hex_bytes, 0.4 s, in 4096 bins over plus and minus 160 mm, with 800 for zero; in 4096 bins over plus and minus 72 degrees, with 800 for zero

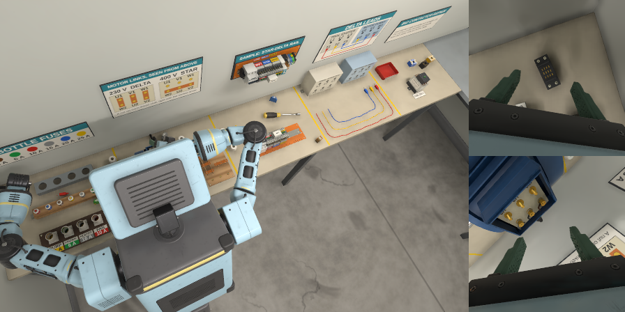R -152 1304 616, -47 71 53, -87 -45 -17, 75. L -785 1499 375, -43 89 -16, 4 20 98, 85. Base. Camera 1560, 13 91 40, 99 -14 0

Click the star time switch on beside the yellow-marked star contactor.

80080080080080080052382A7B382D62E788B39392800800800
